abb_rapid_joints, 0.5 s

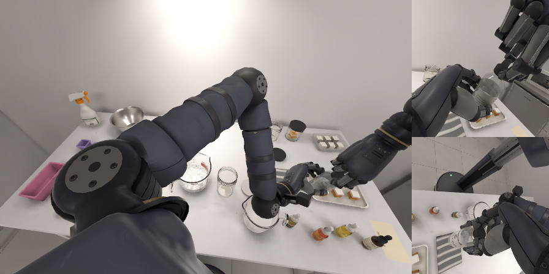R joints 94 7 -92 62 -61 97 49, 538 20 1175, 22 20 -95, -97 -4 -24, 17, tips 11 30 124, 25 57 124, 9 66 125, -10 43 56, -22 42 51. L joints 94 12 -147 114 -11 -95 -157, 550 42 1098, 69 -61 -38, -72 -60 -34, 42, tips 17 -19 124, 21 -76 126, 4 -75 126, -12 -70 121, -28 -70 109. Torso joints 864. Camera 101 63 1577, 43 54 -72, 79 -62 0
T_ROB_R: MoveAbsJ [94.0,6.7,-92.4,61.8,-61.1,96.9,49.5], vmax, fine, tool0;
T_ROB_R: g_MoveTo 16.6;
T_ROB_R: Set_thumb [10.9,29.9,123.5];
T_ROB_R: Set_index [24.6,57.3,124.1];
T_ROB_R: Set_middle [9.3,65.7,124.7];
T_ROB_R: Set_ring [-10.0,42.9,56.1];
T_ROB_R: Set_little [-22.2,42.1,50.9];
T_ROB_L: MoveAbsJ [94.2,12.2,-146.9,114.4,-10.7,-95.3,-157.0], vmax, fine, tool0;
T_ROB_L: g_MoveTo 42.2;
T_ROB_L: Set_thumb [17.4,-18.6,124.4];
T_ROB_L: Set_index [20.9,-76.4,125.5];
T_ROB_L: Set_middle [4.0,-75.2,126.1];
T_ROB_L: Set_ring [-12.5,-70.1,121.2];
T_ROB_L: Set_little [-28.0,-70.3,109.2];
Set_torso [864.5];

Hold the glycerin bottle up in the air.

T_ROB_R: MoveAbsJ [89.1,24.1,-89.1,80.9,-56.8,64.7,95.6], vmax, fine, tool0;
T_ROB_R: g_MoveTo 1.9;
T_ROB_R: Set_thumb [20.0,60.5,111.1];
T_ROB_R: Set_index [21.5,47.9,120.8];
T_ROB_R: Set_middle [5.5,43.9,114.5];
T_ROB_R: Set_ring [-10.2,42.7,56.0];
T_ROB_R: Set_little [-21.7,41.6,50.8];
T_ROB_L: MoveAbsJ [94.2,12.2,-146.9,114.6,-10.8,-95.6,-157.1], vmax, fine, tool0;
T_ROB_L: g_MoveTo 26.9;
T_ROB_L: Set_thumb [17.3,-39.5,119.4];
T_ROB_L: Set_index [20.8,-61.8,122.6];
T_ROB_L: Set_middle [3.0,-67.2,123.1];
T_ROB_L: Set_ring [-12.4,-69.2,121.0];
T_ROB_L: Set_little [-27.9,-70.6,109.2];
